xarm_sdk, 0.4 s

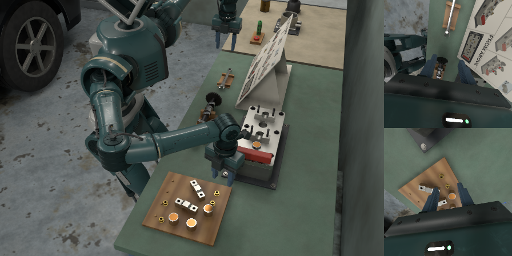R 465 -318 953, 0 0 -100, 95 -32 0, 44. L 316 256 1080, 0 0 -100, 100 0 0, 52. Base. Camera 616 -1061 1823, -24 71 -66, 95 32 0
right.set_servo_cartesian([465.5, -318.0, 953.3, 180.0, -0.2, 71.5])
right.set_gripper_position(344)
left.set_servo_cartesian([316.0, 255.6, 1080.1, -179.9, 0.0, 90.3])
left.set_gripper_position(398)
base.move(0.0, 0.0, 0.0)

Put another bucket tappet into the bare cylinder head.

right.set_servo_cartesian([442.5, -383.8, 917.0, 180.1, -0.2, 65.0])
left.set_servo_cartesian([316.0, 255.7, 1080.0, -179.9, 0.0, 90.2])
base.move(-0.2, -0.1, 0.0)
